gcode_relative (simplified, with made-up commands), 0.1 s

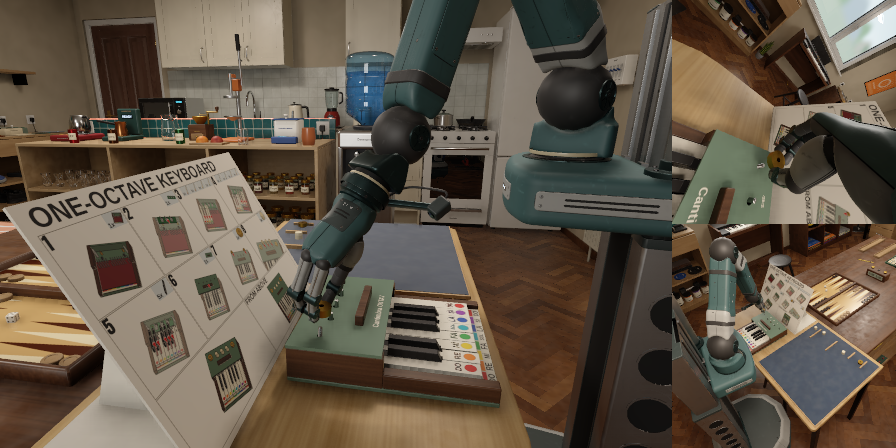R 360 404 102, 27 -8 -96, 28 96 0, 16, tips 15 33 123, 24 67 125, 6 61 125. Base. Camera 163 828 341, 37 -89 -28, -93 -38 -1

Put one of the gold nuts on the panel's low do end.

G91 G1 X0.2 Y-0.7 Z-2.4 A0.0 B0.0 C0.0 S1.2
